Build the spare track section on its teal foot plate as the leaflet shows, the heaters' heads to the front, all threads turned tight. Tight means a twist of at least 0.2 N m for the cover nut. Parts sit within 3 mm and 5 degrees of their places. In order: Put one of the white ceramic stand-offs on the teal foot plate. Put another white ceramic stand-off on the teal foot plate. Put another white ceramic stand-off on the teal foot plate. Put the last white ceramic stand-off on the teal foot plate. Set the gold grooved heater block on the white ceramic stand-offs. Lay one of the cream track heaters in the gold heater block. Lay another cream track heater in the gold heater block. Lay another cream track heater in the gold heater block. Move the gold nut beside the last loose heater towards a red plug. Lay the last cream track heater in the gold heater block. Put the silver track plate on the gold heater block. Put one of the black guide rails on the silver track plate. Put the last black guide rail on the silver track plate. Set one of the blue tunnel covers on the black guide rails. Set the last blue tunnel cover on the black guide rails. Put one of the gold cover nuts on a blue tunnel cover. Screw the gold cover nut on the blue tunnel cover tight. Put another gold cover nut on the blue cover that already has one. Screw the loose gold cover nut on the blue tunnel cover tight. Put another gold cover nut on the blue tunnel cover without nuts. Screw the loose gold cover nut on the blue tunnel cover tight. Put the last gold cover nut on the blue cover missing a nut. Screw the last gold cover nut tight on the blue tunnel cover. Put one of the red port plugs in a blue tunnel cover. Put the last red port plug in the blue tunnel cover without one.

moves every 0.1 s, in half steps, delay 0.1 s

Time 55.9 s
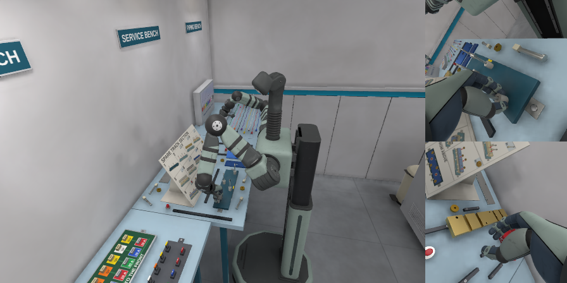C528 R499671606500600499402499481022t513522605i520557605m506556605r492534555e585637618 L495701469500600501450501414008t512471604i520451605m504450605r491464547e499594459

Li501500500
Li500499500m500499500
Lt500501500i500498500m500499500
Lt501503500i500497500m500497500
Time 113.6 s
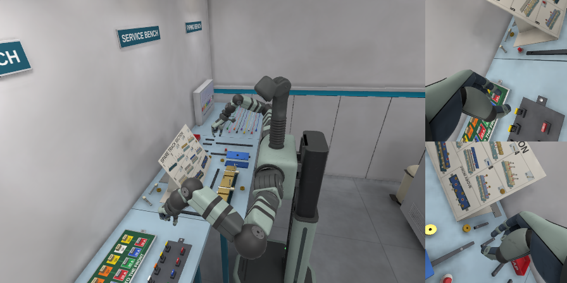C528 R499670586499600500402499481012t513522605i513557605m505537562r492534555e584637599 L450669409498600500575501434012t513478604i513443606m506463562r491466555e519636356

hold
hold
hold
hold
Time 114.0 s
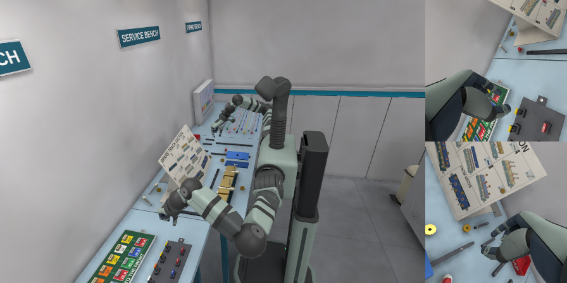C528 R498671587500600499402500481012t513522605i513557605m505537562r492534555e584636599 L449670409499600500575501434012t513478604i513443606m506463562r491466555e518636356

hold
hold
Rt500499501i500503501m500500502
Rt500491502i500512502m499502514r500499507
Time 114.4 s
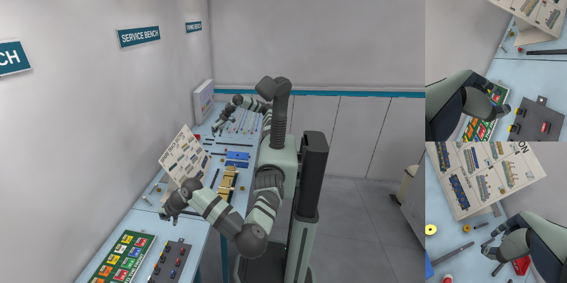C528 R498671586500600499402499481012t513522605i513557605m505537562r492534555e584636599 L449670409499600500575501434012t513478604i513443606m506463562r491466555e518636356

Rt500479501i501522501m498517533r499502525
Rt500473498i501526498m498537538r498526543
Rt500477497i504519497m499544526r498549538
Ri504510497m500536509r499548519
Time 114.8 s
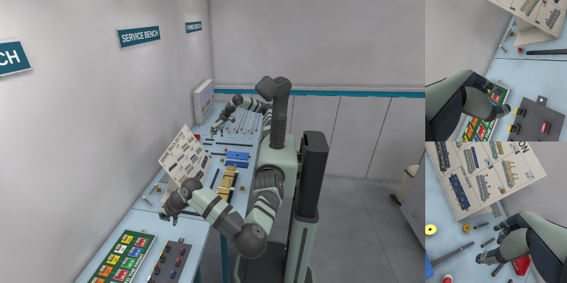C528 R498671586500600499402499481061t513499605i514583606m503561601r491545593e584636599 L449670409499600500575501434012t513478604i513443606m506463562r491466555e518636356

Rm500521501r500528504
Rr500514498
Rr500508499
Rt500505501i500501500m500499500r500503499
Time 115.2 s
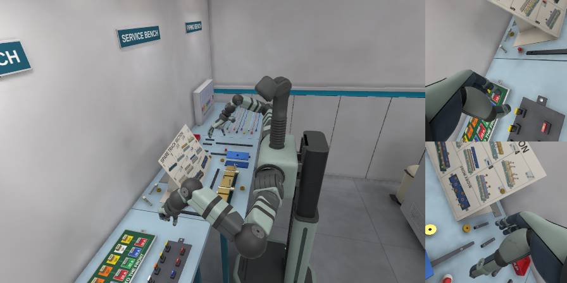C528 R498671586500600499402499481081t513490603i517586605m503589605r490586603e584636599 L449670409499600500575501434012t513478604i513443606m506463562r491466555e518636356

R501484498t500508501i500498500m500495500r500496500
R498464495t500511501i500494500m500492500r500492500
R483444477500504500500t500511500i500491500m500490500r500490500
R463432456501510498500t500511500i500491500m500490500r500490500
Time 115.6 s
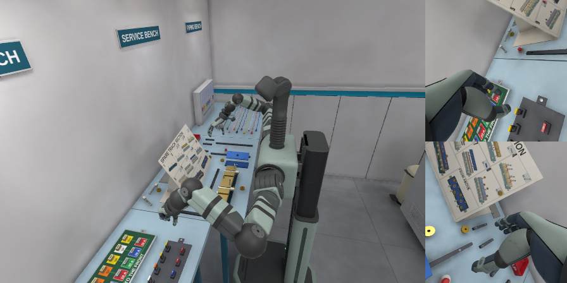C528 R498667586499600499402499481073t513498604i517582606m503585605r490584602e583634598 L449670409499600500575501434012t513478604i513443606m506463562r491466555e518636356

R446426439501514498500t500511500i500490500m500490500r500489500
R437422429501514498500t500506500i500490500m500489500r500490500
R436422427501514496500t500504500i501497500m500495500r500496500
R436422427500514496500i501497500m500495500r500497500
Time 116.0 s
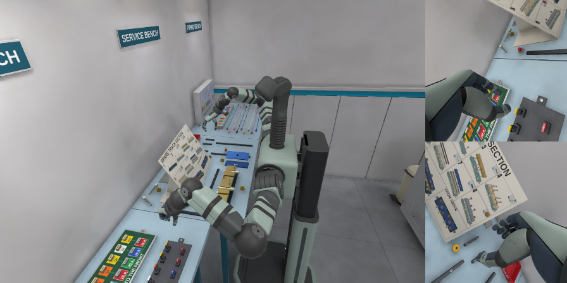C528 R487652574501600500400501490048t513510604i517570606m503572605r490570602e572615592 L449670409499600500575501434012t513478604i513443606m506463562r491466555e518636356

R433430423500516496500t500505500m500499500
R427442421500516494500t500499500i500500499r500499500
R420458417499516491500t500499500i500499500m500499500
R415472415500514489500t500499500r500499500
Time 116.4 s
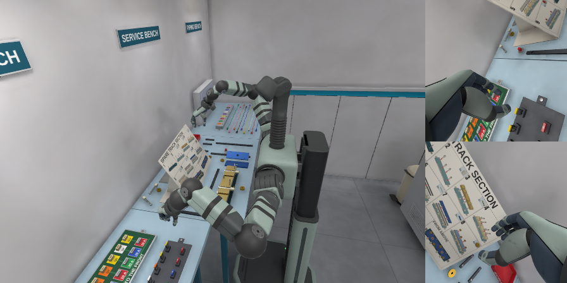C528 R469635556507600500400507504043t513512604i518567605m503568605r490568602e550594570 L449670409499600500575501434012t513478604i513443606m506463562r491466555e518636356

R413486414499514487500e400470368
R412496416497516484500m500499500e400490349
R418500422499514487500e403516344
R424502429498512489500e411546351
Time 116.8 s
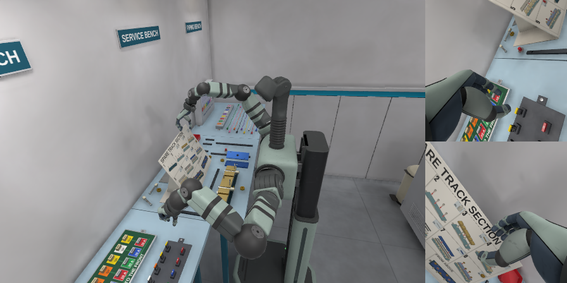C528 R452633539517598497403517514042t513512604i518567606m503567605r490567602e533590547 L449670409499600500575501434012t513478604i513443606m506463562r491466555e519636356

R445506443498510493500
R467516462500504496500
R487518484499502497500
hold
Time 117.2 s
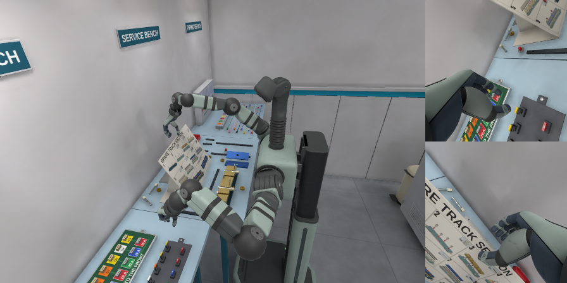C528 R439635526524597495405525520042t513512604i518567606m503567605r490567603e519599523 L449670409499600500575501434012t513478604i513443606m506463562r491466555e519636356

R504502501
hold
hold
hold
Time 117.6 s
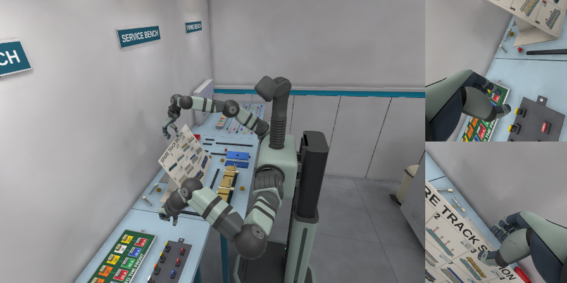C528 R438636525524597495405525521042t513512604i518567606m503567605r490567603e518601522 L449670409499600500575501434012t513478604i513443606m506463562r491466555e519636356

R505500504
R506500507
hold
hold
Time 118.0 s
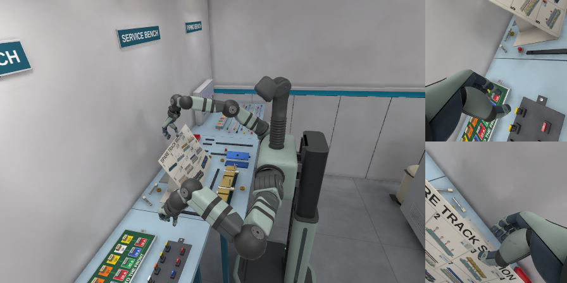C528 R439636526524597495405525521042t513512604i518567606m503567605r490567603e518600523 L449670409499600500575501434012t513478604i513443606m506463562r491466555e519636356

hold
R507514503
R514528503
R518534504
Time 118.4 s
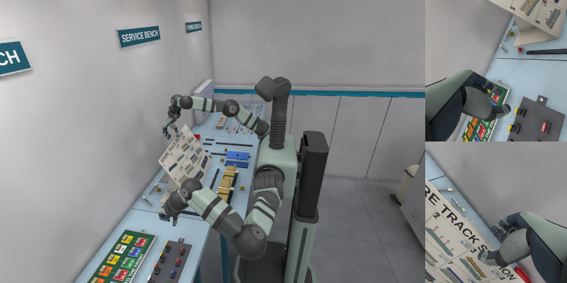C528 R439638526524597495405525521042t513512604i518567606m503567605r490567603e519599526 L449670409499600500575501434012t513478604i513443606m506463562r491466555e519636356

R518536504
R516536502
R515530501
R510516502
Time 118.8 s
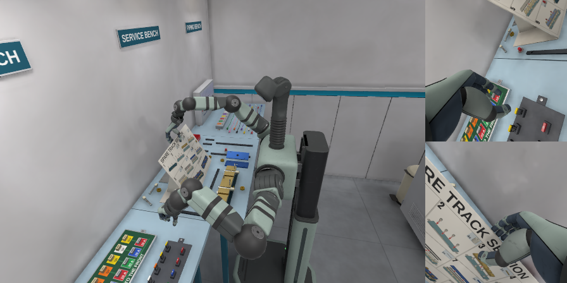C528 R442645526524597495405525521042t513512604i518567606m503567605r490567603e521598532 L449670409499600500575501434012t513478604i513443606m506463562r491466555e519636356

hold
R504500501
hold
Rt500502500i500498500m500498500r500498500
Rt500505500i500495500m500495500r500495500
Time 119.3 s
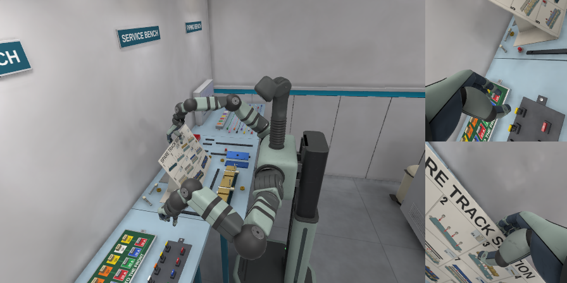C528 R442648526524597495405525521042t513512604i518566606m503567605r490567603e521597535 L449670409499600500575501434012t513478604i513443606m506463562r491466555e519636356

Ri500494500m500495500r500495500
Rt500504500i500494500m500495500r500495500
Rt500504500i500494500m500495500r500494500
Rt500504500i500494500m500495500r500494500
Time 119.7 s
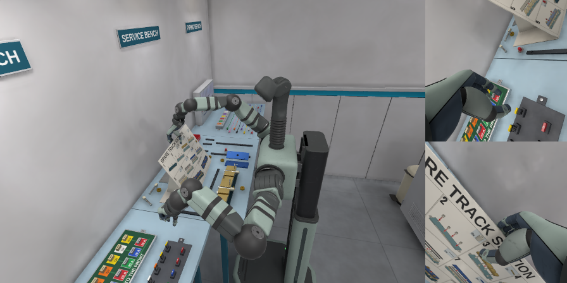C528 R442648526524597495405525521032t513516605i518560606m503561605r490562603e521597535 L449670409499600500575501434012t513478604i513443606m506463562r491466555e519636356

Rt500504500i500494500m500495500r500494500
Rt500504500i500494500m500495500r500494500
Rt500505500i500493500m500495500r500494500
Rt500505500i500493500m500495500r500494500
